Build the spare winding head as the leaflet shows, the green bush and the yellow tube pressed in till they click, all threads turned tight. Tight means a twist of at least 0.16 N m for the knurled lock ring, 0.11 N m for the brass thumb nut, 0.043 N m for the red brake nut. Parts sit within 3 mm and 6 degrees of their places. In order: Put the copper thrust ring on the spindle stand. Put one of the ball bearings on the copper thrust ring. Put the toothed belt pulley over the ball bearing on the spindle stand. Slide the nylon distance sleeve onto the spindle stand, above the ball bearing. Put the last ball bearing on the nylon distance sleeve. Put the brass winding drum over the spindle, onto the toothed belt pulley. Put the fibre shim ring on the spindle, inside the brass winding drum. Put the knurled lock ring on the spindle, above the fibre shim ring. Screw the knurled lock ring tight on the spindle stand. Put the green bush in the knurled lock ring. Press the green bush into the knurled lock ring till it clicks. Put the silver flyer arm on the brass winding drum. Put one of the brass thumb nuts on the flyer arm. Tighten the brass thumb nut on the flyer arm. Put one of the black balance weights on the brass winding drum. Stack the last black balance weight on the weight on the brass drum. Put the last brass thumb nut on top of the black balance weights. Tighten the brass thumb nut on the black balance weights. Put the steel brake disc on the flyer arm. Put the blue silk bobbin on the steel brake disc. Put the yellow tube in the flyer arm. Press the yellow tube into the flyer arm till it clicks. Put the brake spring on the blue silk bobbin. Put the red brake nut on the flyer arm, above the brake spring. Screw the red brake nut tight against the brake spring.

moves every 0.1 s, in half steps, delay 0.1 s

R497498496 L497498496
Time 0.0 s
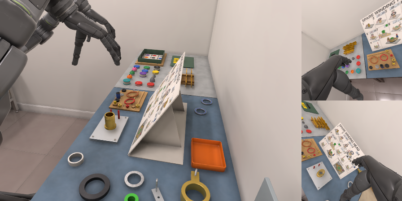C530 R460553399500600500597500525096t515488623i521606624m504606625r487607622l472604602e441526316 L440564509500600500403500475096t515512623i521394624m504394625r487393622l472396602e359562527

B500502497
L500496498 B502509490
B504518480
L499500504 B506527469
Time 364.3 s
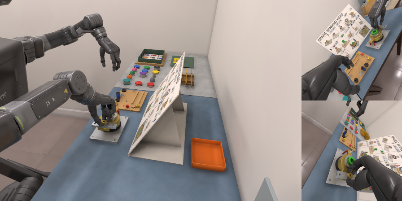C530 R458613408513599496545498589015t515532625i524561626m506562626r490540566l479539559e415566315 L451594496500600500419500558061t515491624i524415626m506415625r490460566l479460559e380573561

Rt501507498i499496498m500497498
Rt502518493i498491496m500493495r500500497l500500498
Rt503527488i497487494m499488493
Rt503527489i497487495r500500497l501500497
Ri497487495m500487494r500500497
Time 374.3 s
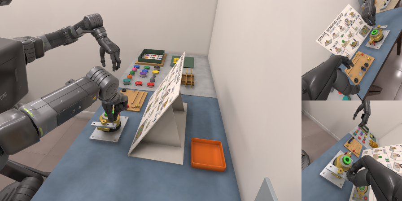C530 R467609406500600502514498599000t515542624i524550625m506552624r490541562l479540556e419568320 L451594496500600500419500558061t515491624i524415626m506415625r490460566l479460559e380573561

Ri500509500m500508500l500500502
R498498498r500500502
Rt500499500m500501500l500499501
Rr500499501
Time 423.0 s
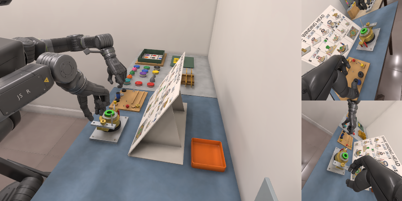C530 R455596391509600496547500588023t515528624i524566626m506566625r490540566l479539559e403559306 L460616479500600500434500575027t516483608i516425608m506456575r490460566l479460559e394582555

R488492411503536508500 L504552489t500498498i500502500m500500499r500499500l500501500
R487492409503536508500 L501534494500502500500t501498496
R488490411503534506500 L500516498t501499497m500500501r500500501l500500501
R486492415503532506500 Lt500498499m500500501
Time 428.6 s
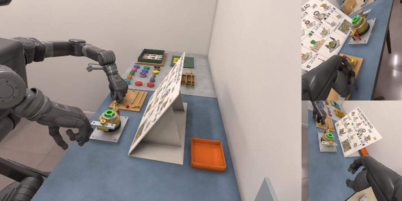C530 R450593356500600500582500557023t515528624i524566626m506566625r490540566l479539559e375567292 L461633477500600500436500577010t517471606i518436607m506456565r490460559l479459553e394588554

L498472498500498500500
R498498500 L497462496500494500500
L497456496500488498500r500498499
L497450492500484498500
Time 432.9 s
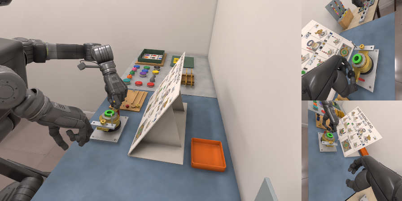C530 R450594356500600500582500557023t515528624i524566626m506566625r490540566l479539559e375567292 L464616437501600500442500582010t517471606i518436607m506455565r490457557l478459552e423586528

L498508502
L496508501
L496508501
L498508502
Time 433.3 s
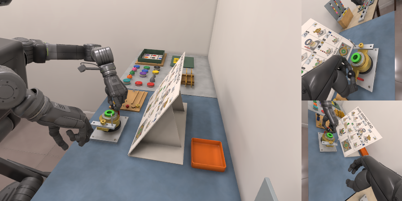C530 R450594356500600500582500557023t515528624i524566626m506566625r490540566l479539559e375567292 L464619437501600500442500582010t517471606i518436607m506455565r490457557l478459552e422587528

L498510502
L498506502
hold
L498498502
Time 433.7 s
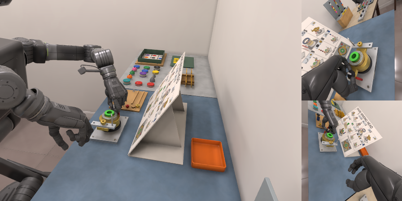C530 R450594356500600500582500557023t515528624i524566626m506566625r490540566l479539559e375567292 L464621437501600500442500582010t517471606i518436607m506455565r490457557l478459552e422589529

hold
hold
Lt500499499i500502499
Lt500501500i500501500
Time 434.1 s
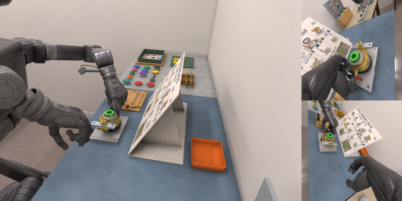C530 R450594355500600500582500557023t515528624i524566626m506566625r490540566l479539559e375567292 L464621437501600500442501582010t517471606i518436607m506455565r490457557l478459552e422589529

Li500499500
Lt500502500i500498500
Lt500502500i500498500
Lt500503500i500497500
Lt499503500i499496500
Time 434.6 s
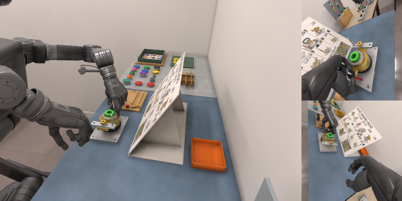C530 R450594355500600500582500557023t515528624i524566626m506566625r490540566l479539559e375567292 L464621437501600500442501582014t517474607i518434607m506455565r490457557l478459552e422589529

Li499496500
hold
Li500498500
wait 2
L498482502i500501500
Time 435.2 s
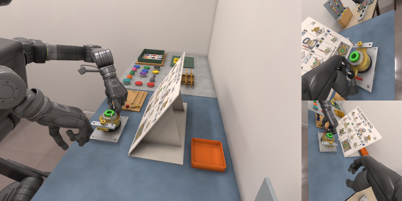C530 R450594356500600500582500557023t515528624i524566626m506566625r490540566l479539559e375567292 L464621437501600500442501582019t516476607i517429607m506455565r490457557l478459552e422589529

L499464504t500503500i500498501m500501502r500500502l500500502e504476499
L499446516500502500500m500501505r500502503l501502503
L498440535i499498500m500500506r500501503l501502503
L501452569500506500500m500500506r500503504l500501502
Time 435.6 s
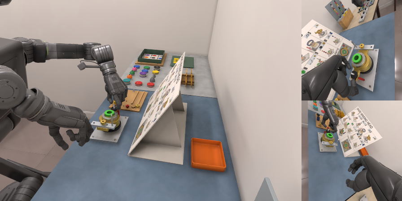C530 R450594355500600500582500557023t515528624i524566626m506566625r490540566l479539559e375567292 L464615438501600500443500582021t516479607i517428608m506456567r490458559l478459554e422585529

L500470600500508500500m500500505r500502504l500500502
L501490616500508500500l500500502
L502498618500510500500r500500502
L501506616500510500500r500500502l500500502
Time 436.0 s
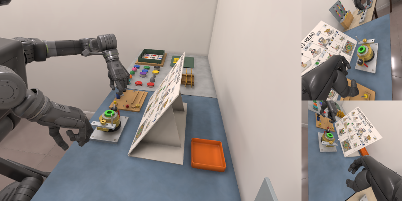C530 R450594356500600500582500557023t515528624i524566626m506566625r490540566l479539559e375567292 L465608456501600500447500585022t517479607i517427607m506456574r490461564l478461557e413582540

L501512616500510502500e436498551
L501522614500508502500r500499501l500500502e437498544
L502530611500508500500r500499501e442502537
L501540606500508500500l501500501
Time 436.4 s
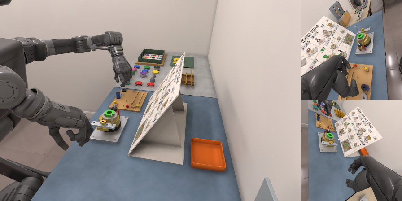C530 R450594356500600500582500557023t515528624i524566626m506566625r490540566l479539559e375567292 L466611480500600500452500588022t517479607i517427607m506456574r490460565l478461559e400583551

L502546597502508500500
L500546579502506500500
L499544561500506500500
L499536537
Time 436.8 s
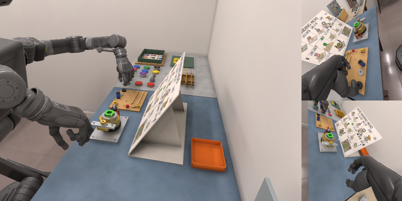C530 R450594356500600500582500557023t515528624i524566626m506566625r490540566l479539559e375567292 L467620499500600500457500590022t517479607i517427607m506456574r490460566l479461560e391584556

L499526518
L499514506502500500500
L498504502
hold
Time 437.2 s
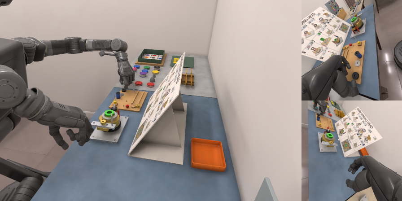C530 R450594356500600500582500557023t515528624i524566626m506566625r490540566l479539559e375567292 L467626505500600500459500591022t517479607i517427607m506456574r490460566l479461560e389586557

hold
hold
hold
hold
L498496498
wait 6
L500504500
L500512498
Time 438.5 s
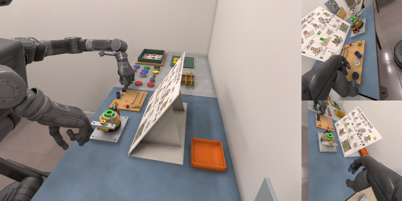C530 R450594356500600500582500557023t515528624i524566626m506566625r490540566l479539559e375567292 L467626505500600500458500591022t517479607i517427607m506456574r490460566l479461560e389586557

L498520498
L498522500
L498516500
L498508500
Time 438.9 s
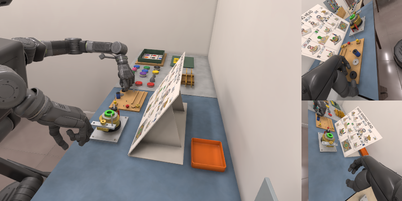C530 R450594356500600500582500557023t515528624i524566626m506566625r490540566l479539559e375567292 L467631505500600500458500591022t517479607i517427607m506456574r490460566l479461560e389587557

L498504500
L498504500
L498504500
L498506500
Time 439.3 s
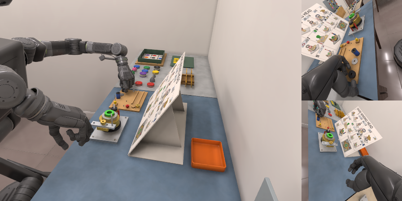C530 R450594356500600500582500557023t515528624i524566626m506566625r490540566l479539559e375567292 L467632505500600500458500591022t517479607i517427607m506456574r490460566l479461560e388587557

L498504500
L500504500
hold
hold
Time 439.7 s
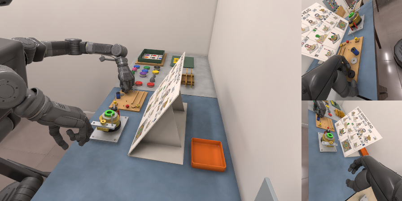C530 R450594356500600500582500557023t515528624i524566626m506566625r490540566l479539559e375567292 L467633505500600500458500591022t517479607i517427607m506456574r490460566l479461560e388588557

hold
L498500500t501495500i501504501
hold
L498502500i500505501
Lt500498500i500505500
Li500505500
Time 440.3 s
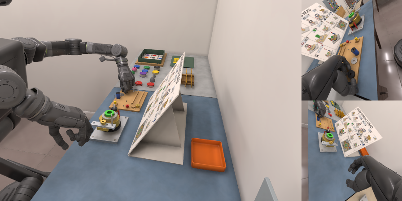C530 R450594356500600500582500557023t515528624i524566626m506566625r490540566l479539559e375567292 L467633504500600500458500591016t517475607i517431607m506456574r490460566l479461560e388588557

Lt500498500i501505500
Lt500497500i500504501
Lt500500499i500501500
Lt500498499i500502499m500500498r500500497l500500498
Lm500500497
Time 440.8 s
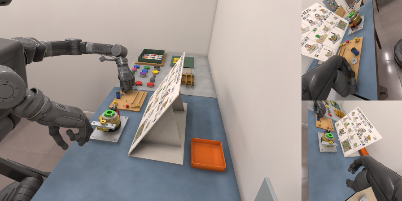C530 R450594356500600500582500557023t515528624i524566626m506566625r490540566l479539559e375567292 L467633504500600500458500591012t517474606i518436607m506456574r490460566l479461560e388588557

L498500500t500496499i500504499m500500497r500500497l500500497
Li501504499m500500497r500500497
Lm500500497r500500497l501500498
Lm500500497r500500497l501499498
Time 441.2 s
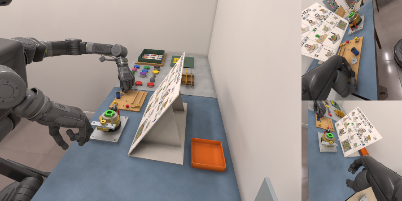C530 R450594356500600500582500557023t515528624i524566626m506566625r490540566l479539559e375567292 L467633504500600500458500591011t518472606i518435607m506456570r490460562l479461556e388588557

hold
Lm500500497r500499498l500500498
hold
L498498500m500499498r499499498l500499498
L498494500
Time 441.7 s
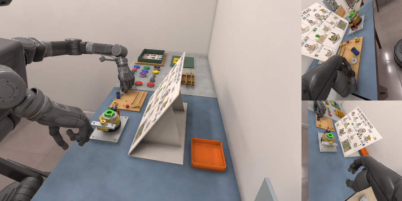C530 R450594356500600500582500557023t515528624i524566626m506566625r490540566l479539559e375567292 L467633504500600500458500591011t518472606i518435607m506456566r491459559l479460554e388588557

L498490500
L498482498
L497476494t500499499r500499500
L497470484i500504499m500501501r500499501l500501501
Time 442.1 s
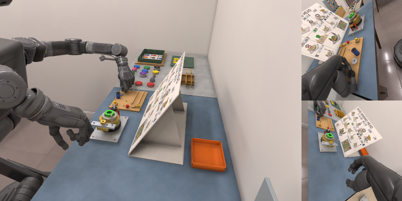C530 R450594356500600500582500557023t515528624i524566626m506566625r490540566l479539559e375567292 L467632504500600500458500591011t518472606i518435608m506455565r490459558l479459552e388588557

L497470474m500501502r500500502l500501502
L497468462500498500500t499500500
L498468454m500500502
L498466443500498500500
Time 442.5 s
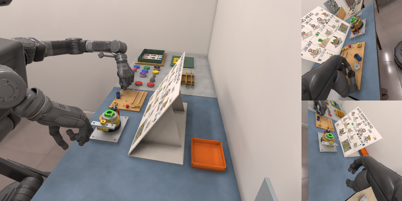C530 R450594356500600500582500557023t515528624i524566626m506566625r490540566l479539559e375567292 L467626500500600500458500591011t518472606i517435608m506456567r490459559l478460554e390587556

L497466438500498500500
L497466427500496500500
L496466421
L496466413500496498500e546492473
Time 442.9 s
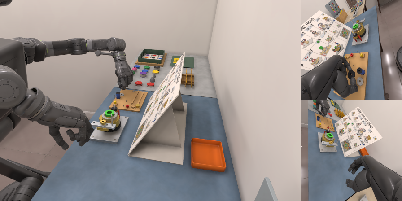C530 R450594356500600500582500557023t515528624i524566626m506566625r490540566l479539559e375567292 L466620487500600500456500590011t517472607i518436608m506456568r490459560l478460554e396586553

L495466407500496498500e551490468
L495470405500496500500e554492462
L495474407498496500500e555494457
L496480415
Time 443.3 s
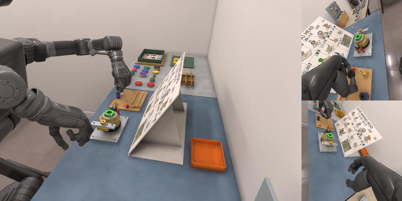C530 R450594356500600500582500557023t515528624i524566626m506566625r490540566l479539559e375567292 L465613468500600500454500589011t517472607i518436608m506456568r490459560l478460554e407585546

L496484421500496500500
L495488428
L496490434500498498500
L496494444500498498500
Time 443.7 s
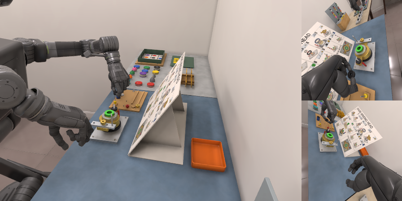C530 R450594356500600500582500557023t515528624i524566626m506566625r490540566l479539559e375567292 L465610451500600500452500587011t517472607i518436608m506456568r490459560l478460554e417584537

L497496452
L497502462498498500500
L496508468498498500500
L496512480
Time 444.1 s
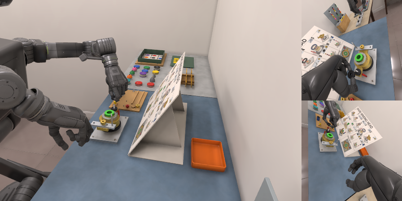C530 R450594355500600500582500557023t515528624i524566626m506566625r490540566l479539559e375567292 L464610440500600500450500587011t517472607i518436608m506456568r490459560l478460554e422584530

L498512488
hold
hold
L498498502
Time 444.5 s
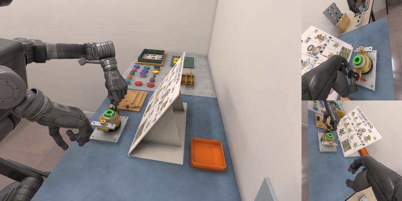C530 R450594355500600500582500557023t515528624i524566626m506566625r490540566l479539559e375567292 L464612437500600500450500587011t517472607i518436608m506456568r490459560l478460554e423585528

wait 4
L497498505
hold
hold
hold
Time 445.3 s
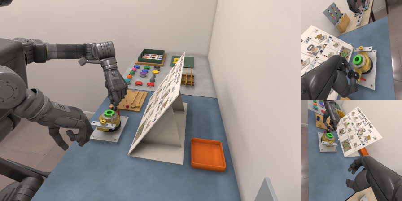C530 R450594355500600500582500557023t515528624i524566626m506566625r490540566l479539559e375567292 L464613437500600500450500587011t517472607i518436608m506456568r490459560l478460554e423585528

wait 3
L500498500
hold
L502500498
L502500498
L500502498
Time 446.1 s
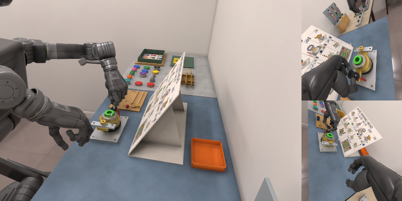C530 R450594355500600500582500557023t515528624i524566626m506566625r490540566l479539559e375567292 L464613437500600500450500587011t517472607i518436608m506456568r490459560l478460554e423586528

L498506500
L498508500
L498510502
L498510502
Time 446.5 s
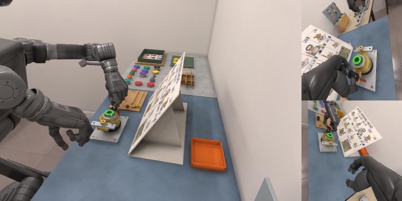C530 R450594355500600500582500557023t515528624i524566626m506566625r490540566l479539559e375567292 L465614436500600500450500587011t517472607i518436608m506456568r490459560l478460554e424586527

L498510502
L498508502
L498508502
L498508502
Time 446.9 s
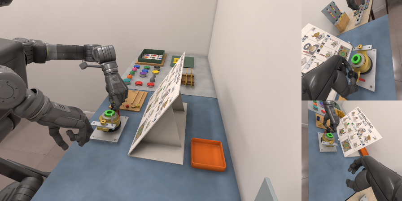C530 R450594356500600500582500557023t515528624i524566626m506566625r490540566l479539559e375567292 L465616436500600500450500587011t517473607i518436608m506456568r490459560l478460554e423588528

L498508500
L498506500
hold
hold
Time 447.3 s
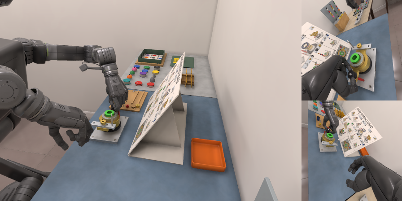C530 R450594356500600500582500557023t515528624i524566626m506566625r490540566l479539559e375567292 L465618436500600500450500587011t517473607i518436608m506456568r490459560l478460554e423589528

L498500502t500499500i500502499
Li500501500
Lt500501500i500499500
Lt500502500i500499500
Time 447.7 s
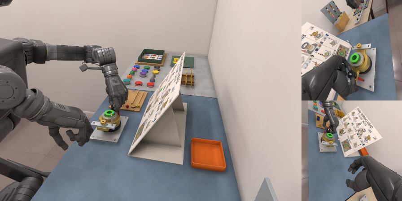C530 R450594356500600500582500557023t515528624i524566626m506566625r490540566l479539559e375567292 L465618436501600500450501587011t517472607i517436608m506456568r490459560l478460554e423589528

Lt500503500i500498500
Lt500503500i500497500
Lt499503500i499496500
Lt499501500m500500503r500500502l500500502
